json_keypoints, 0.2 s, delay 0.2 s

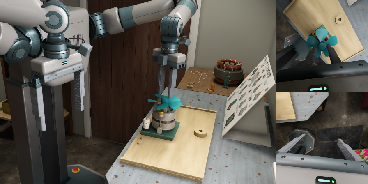R 456 -376 263, 0 0 -100, 0 -100 0, 128. L 530 106 186, 0 0 -100, 96 -26 0, 41. Base. Camera 994 -867 635, -48 79 -39, 84 53 4
{"right": {"points": [456.6, -376.5, 383.0, 456.6, -302.3, 263.1, 456.3, -450.3, 262.8]}, "left": {"points": [529.8, 106.6, 305.6, 559.2, 98.4, 185.5, 499.9, 114.6, 185.6]}, "base": [0.0, 0.0, 0.000]}

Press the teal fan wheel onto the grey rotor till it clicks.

{"right": {"points": [457.2, -376.6, 382.9, 457.1, -302.3, 263.0, 456.9, -450.3, 262.7]}, "left": {"points": [529.5, 106.3, 305.2, 540.2, 103.1, 185.3, 519.6, 108.8, 185.2]}}
